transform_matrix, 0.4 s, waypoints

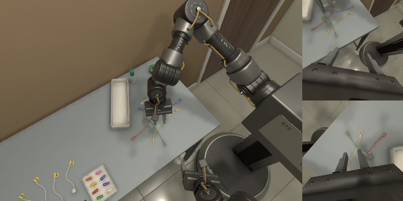R 449 -390 101, 8 25 -96, 87 -48 -5, 30. L 466 -145 155, -36 -50 -79, -74 66 -9, 81. Camera 668 -127 920, -27 -40 -88, -82 57 -1
right matrix: 0.480 0.873 0.083 0.449 0.838 -0.485 0.249 -0.390 0.258 -0.050 -0.965 0.101; gripper: 0.030
left matrix: -0.568 -0.742 -0.355 0.466 -0.555 0.664 -0.501 -0.145 0.608 -0.087 -0.789 0.155; gripper: 0.081

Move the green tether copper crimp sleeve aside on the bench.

right matrix: 0.153 0.987 0.051 0.468 0.929 -0.161 0.333 -0.350 0.337 -0.003 -0.942 0.072; gripper: 0.020
left matrix: -0.297 -0.892 -0.341 0.465 -0.577 0.452 -0.680 -0.194 0.761 -0.005 -0.649 0.147
